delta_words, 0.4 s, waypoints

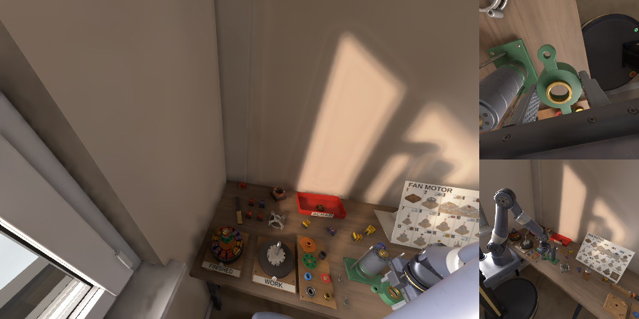R 476 634 158, 0 100 1, -23 1 -97, 58. Base. Camera 764, 0 59 81, 100 0 0

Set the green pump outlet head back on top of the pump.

R right 26 up 99 away 90 tipaway 0 close 10 B500500500
